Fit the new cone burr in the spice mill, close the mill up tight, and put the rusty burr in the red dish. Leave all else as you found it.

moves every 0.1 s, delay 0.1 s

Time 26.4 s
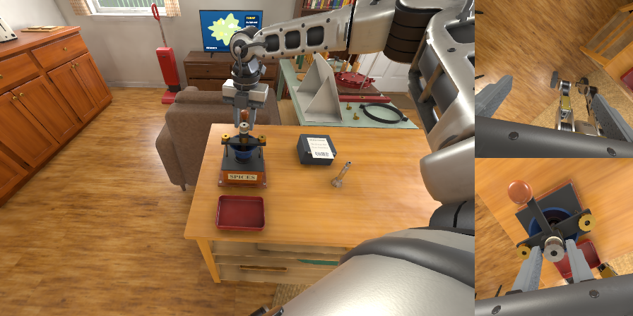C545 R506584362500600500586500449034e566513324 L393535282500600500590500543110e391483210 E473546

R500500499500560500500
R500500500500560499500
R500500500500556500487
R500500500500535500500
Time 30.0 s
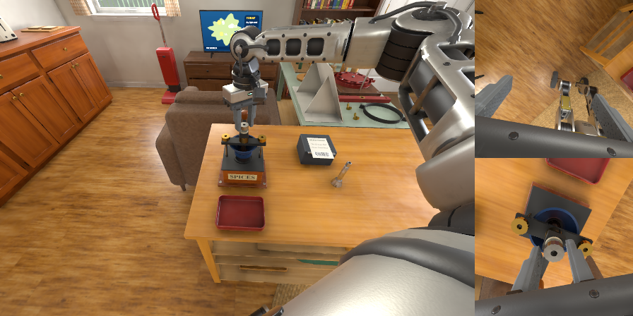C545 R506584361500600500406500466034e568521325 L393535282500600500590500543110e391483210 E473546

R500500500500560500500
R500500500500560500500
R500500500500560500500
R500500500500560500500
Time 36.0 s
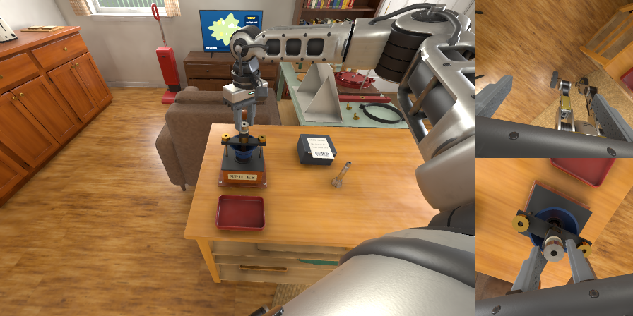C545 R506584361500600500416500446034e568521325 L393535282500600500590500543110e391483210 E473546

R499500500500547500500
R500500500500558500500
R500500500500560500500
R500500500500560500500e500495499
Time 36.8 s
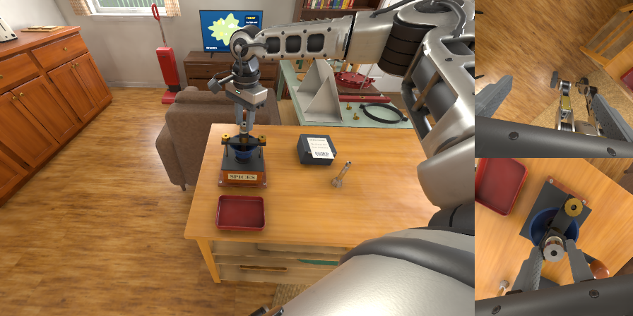C545 R506584361500600500455500589034e568519325 L393535282500600500590500543110e391483210 E473546

R500500500500560500500
R500500500500560500500
R500501500500560500500
R500500500500560500500e498493499
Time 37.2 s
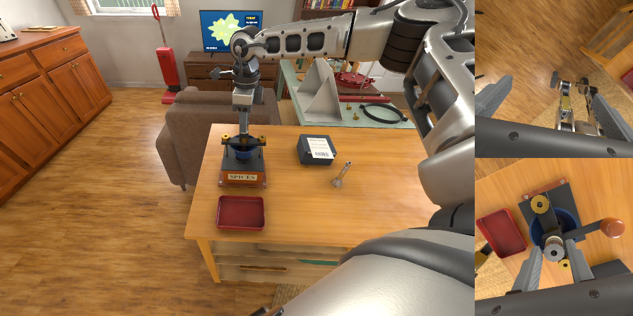C545 R506584361500600500542500591034e567518325 L393535282500600500590500543110e391483210 E473546

R500500500500560500500
R500499500500560500500
R500500500500560500500
R500500500500560499500
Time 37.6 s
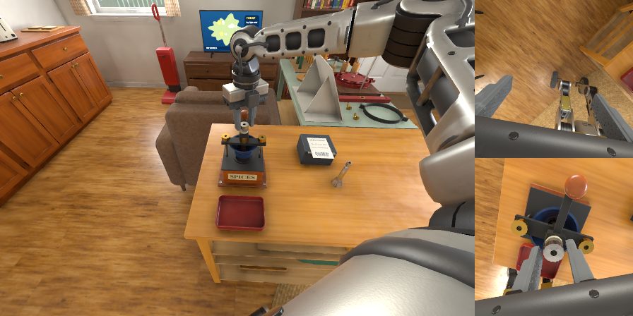C545 R506584361500600500597500524034e567515324 L393535282500600500590500543110e391483210 E473546

R500500500500560499500e497493499
R500500500500560500500
R500500500500560500500
R500500500500560500500
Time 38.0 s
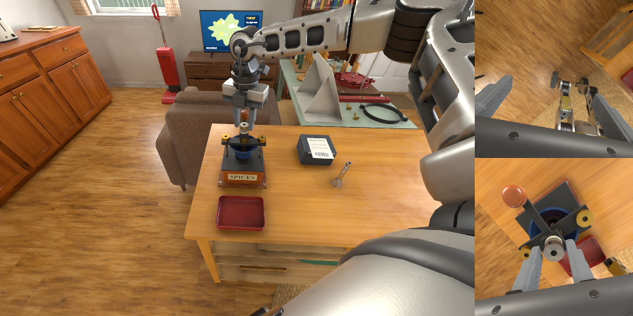C545 R506584361500600500579500439034e566513324 L393535282500600500590500543110e391483210 E473546

R500500500500560500500e497492498
R500500500500559500500
R500499500500555500487
R500500500500535500500
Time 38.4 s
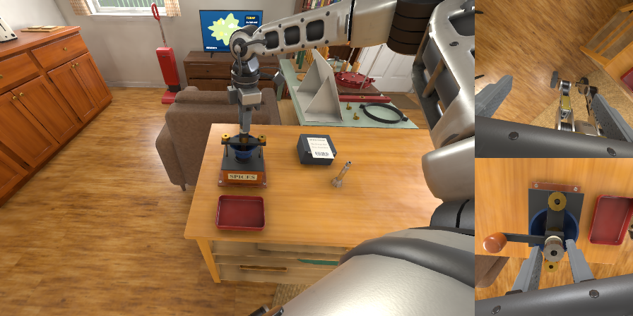C545 R506584362500600500505500400029e565510323 L393535282500600500590500543110e391483210 E473546

R500500500500513500500
hold
R500500500500496500500
R500500500500475500500
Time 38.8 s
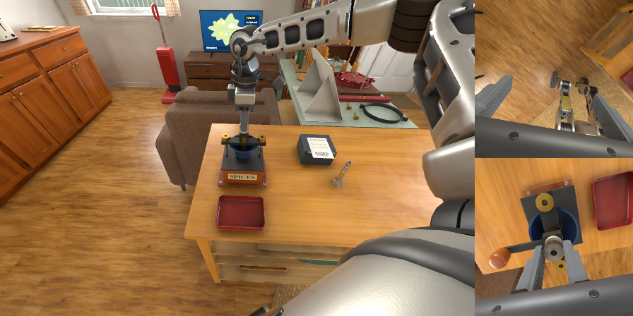C545 R506584361500600500495500400026e565510323 L393535282500600500590500543110e391483210 E473546

R500500500500453500500
R500500500500442500500
R500500500500440500500e501504501
R500500500500440500500
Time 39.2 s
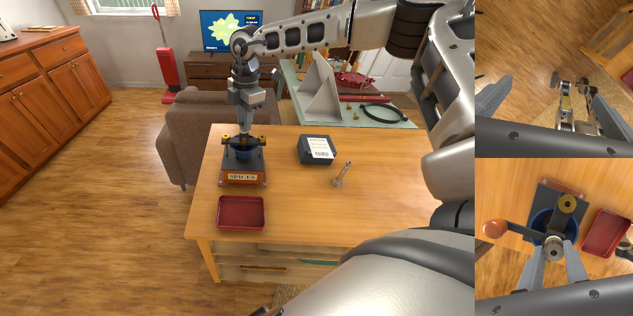C545 R506584361500600500567500426026e566512324 L393535282500600500590500543110e391483210 E473546

R500500500500440500500
R500500500500440500500
R500500500500440500500
R500500500500440500500e501504501
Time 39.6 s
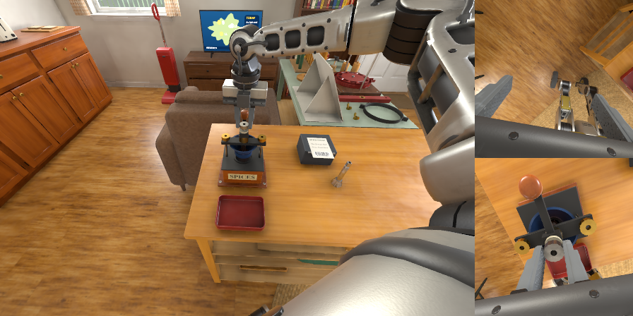C545 R506584361500600500600500506026e567515324 L393535282500600500590500543110e391483210 E473546

R500500500500440500500
R500500500500440500500
R500500500500440500500e502503500
R500500500500440500500
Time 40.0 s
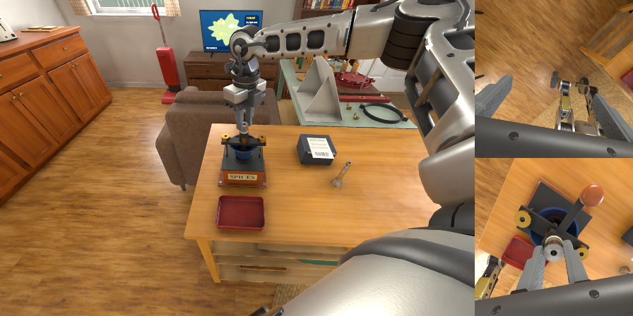C545 R506584361500600500558500582026e567517325 L393535282500600500590500543110e391483210 E473546

R500500500500440500500
R500500500500440500500
R500500500500440500500e501502500
R500500500500440500500
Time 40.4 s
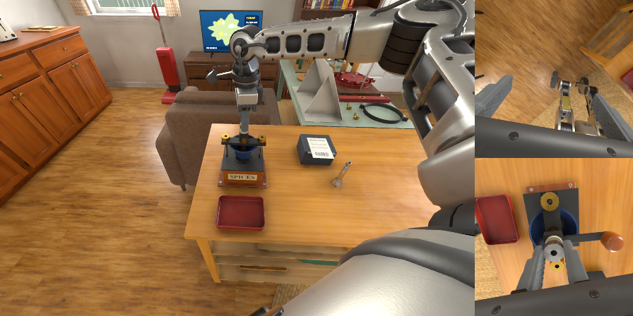C545 R506584361500600500472500596026e568518325 L393535282500600500590500543110e391483210 E473546

R500500500500440500500
R500500500500440500500
R500500500500440500500e500500500
R500500500500440500500
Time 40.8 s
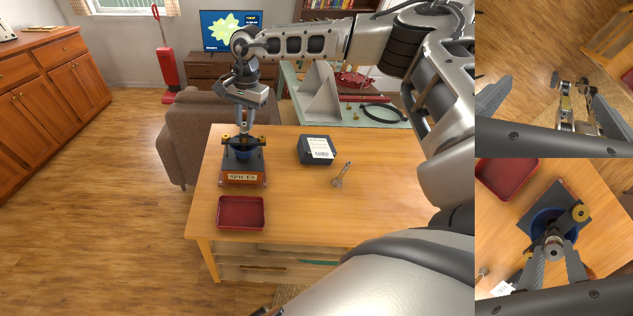C545 R506584361500600500408500538026e568520325 L393535282500600500590500543110e391483210 E473546

R500500500500440500500
R500500500500440500500
R500500500500444500500
R500498500500465500500
